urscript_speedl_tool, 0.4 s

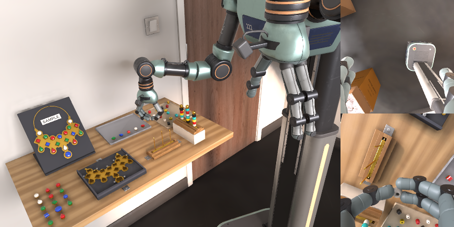R -131 607 1027, 0 100 0, -92 0 38, 4, tips 0 -13 129, 12 6 129, -12 11 131. L 163 244 428, 0 100 0, -29 0 96, 126, tips 0 75 145, 12 -74 147, -12 -74 147. Base. Camera 739, -4 49 87, 100 8 0

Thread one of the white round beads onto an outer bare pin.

speedl(in_tool([0.035, -0.021, 0.022, 0.00, 0.00, 0.00]), a=5) # right
rq_move(255) # right
set_thumb([0.000, 0.000, 0.000]) # right
set_index([0.000, 0.000, 0.000]) # right
set_middle([0.000, 0.000, 0.000]) # right
speedl(in_tool([0.000, 0.000, 0.000, 0.00, 0.00, 0.00]), a=5) # left
rq_move(0) # left
set_thumb([0.000, 0.000, 0.000]) # left
set_index([0.000, 0.000, 0.000]) # left
set_middle([0.000, 0.000, 0.000]) # left
set_base([0.000, 0.000, 0.000])
